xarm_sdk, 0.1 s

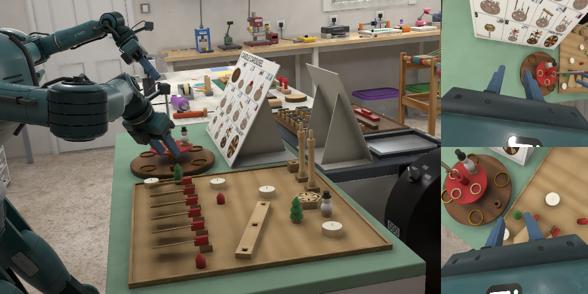R 439 -22 100, 40 40 -82, 72 -70 1, 40. L 430 378 226, 54 -24 -81, -13 -97 20, 38. Base. Camera 429 -1167 450, 11 95 -29, 99 -14 -8
right.set_servo_cartesian([439.4, -21.7, 100.1, 179.5, -34.7, 46.0])
right.set_gripper_position(306)
left.set_servo_cartesian([429.9, 378.4, 225.7, 166.2, -33.6, -0.1])
left.set_gripper_position(295)
base.move(0.0, 0.0, 0.0)

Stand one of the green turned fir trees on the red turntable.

right.set_servo_cartesian([441.4, -24.0, 89.1, 179.6, -34.9, 45.0])
left.set_servo_cartesian([429.8, 379.1, 225.3, 166.2, -33.6, -0.1])
base.move(0.0, 0.1, 0.0)
